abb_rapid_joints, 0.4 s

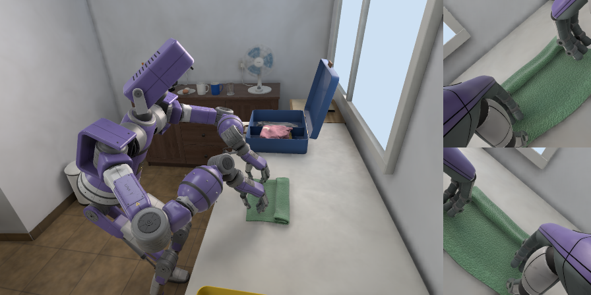R joints 96 43 -68 117 44 -81 57, 534 -96 37, -1 0 -100, 98 20 -1, 17, tips 15 32 123, 21 64 125, 4 65 125, -13 66 121. L joints 99 38 -74 117 40 -84 66, 527 66 26, -1 0 -100, -99 14 1, 18, tips 15 -32 124, 21 -65 125, 4 -65 125, -12 -66 121. Torso joints 341. Base. Camera 631 -801 690, -24 84 -49, 97 23 -7
T_ROB_R: MoveAbsJ [96.0,43.2,-68.0,117.1,43.9,-80.7,56.9], vmax, fine, tool0;
T_ROB_R: g_MoveTo 17.5;
T_ROB_R: Set_thumb [15.4,32.2,123.4];
T_ROB_R: Set_index [20.9,64.0,124.9];
T_ROB_R: Set_middle [4.0,65.2,124.9];
T_ROB_R: Set_ring [-12.9,66.4,121.1];
T_ROB_L: MoveAbsJ [98.6,38.2,-73.9,116.9,40.2,-83.8,65.9], vmax, fine, tool0;
T_ROB_L: g_MoveTo 18.2;
T_ROB_L: Set_thumb [15.4,-31.7,123.5];
T_ROB_L: Set_index [21.1,-64.5,125.0];
T_ROB_L: Set_middle [4.1,-65.4,125.0];
T_ROB_L: Set_ring [-12.4,-65.9,121.5];
Set_torso [340.5];
Set_base [0.0,0.0,0.0];

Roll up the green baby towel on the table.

T_ROB_R: MoveAbsJ [95.5,43.2,-68.2,116.9,43.3,-80.2,57.0], vmax, fine, tool0;
T_ROB_R: g_MoveTo 22.0;
T_ROB_R: Set_thumb [15.1,27.9,124.1];
T_ROB_R: Set_index [20.9,65.6,125.2];
T_ROB_R: Set_middle [4.0,65.5,125.9];
T_ROB_R: Set_ring [-12.9,66.3,121.1];
T_ROB_L: MoveAbsJ [97.8,38.2,-74.3,116.6,39.2,-83.1,66.0], vmax, fine, tool0;
T_ROB_L: g_MoveTo 22.1;
T_ROB_L: Set_thumb [15.5,-28.5,123.8];
T_ROB_L: Set_index [21.1,-65.7,125.4];
T_ROB_L: Set_middle [4.1,-65.7,125.9];
T_ROB_L: Set_ring [-12.4,-65.7,121.5];
Set_base [-0.1,0.0,0.0];
